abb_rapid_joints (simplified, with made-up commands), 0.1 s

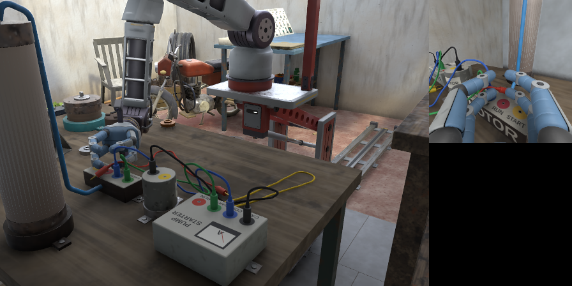R joints 7 63 108 137 83 -84, 975 81 75, 82 58 -1, 58 -82 0, 15, tips 18 -15 146, 18 15 146, -18 16 146, -18 -15 146. Torso joints 421. Camera 1405 703 395, -73 -57 -38, -61 80 -1
MoveAbsJ [7.3,62.6,107.8,137.1,82.6,-83.7], v10, fine, tool0;
g_MoveTo 14.7;
Set_thumb [18.4,-15.4,146.4];
Set_index [18.4,15.3,146.5];
Set_middle [-18.4,16.1,146.3];
Set_ring [-18.4,-15.0,146.1];
Set_torso [421.3];

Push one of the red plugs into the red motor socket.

MoveAbsJ [7.3,62.6,107.8,137.2,82.6,-83.6], v10, fine, tool0;
g_MoveTo 6.0;
Set_thumb [18.4,-11.4,146.4];
Set_index [18.4,10.3,146.5];
Set_middle [-18.4,12.1,146.3];
Set_ring [-18.4,-11.1,146.1];
